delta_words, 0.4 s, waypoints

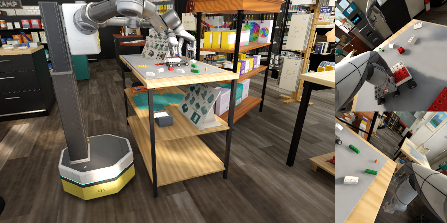R 113 176 1307, 0 100 0, 95 0 32, 50, tips 11 6 133, 17 96 135, 7 47 80, -11 44 71. L 36 239 1688, 1 100 0, -37 0 93, 0, tips 18 -41 121, 19 -60 122, 7 -47 80, -11 -44 71. Base. Camera 1167, -1 38 92, 100 2 0

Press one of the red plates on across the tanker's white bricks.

R right 1 down 1 away 1 tipaway 0 close 1t500500500i500500500m500500500r500500500 L left 1 down 23 away 1 tipleft 1t501494499i501505499m500500495r500500495 B500500500
